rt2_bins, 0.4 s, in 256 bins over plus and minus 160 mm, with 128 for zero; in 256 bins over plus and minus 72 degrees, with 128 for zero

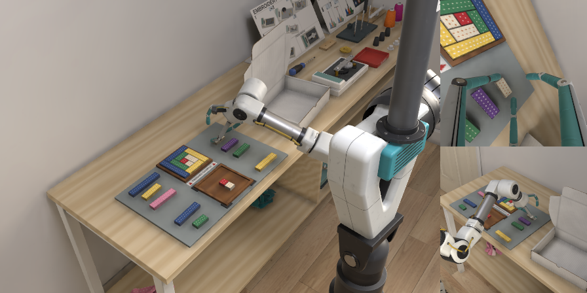R 741 -179 51, 60 6 -80, 48 -82 30, 67, tips 0 -40 199, 34 20 199, -35 20 199. Base. Camera -324 711 1094, 59 -50 -63, -68 -73 -6

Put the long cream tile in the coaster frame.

0 128 128 117 127 128 127 157 128 128 128 128 128 128 128 128 128 128 128 128
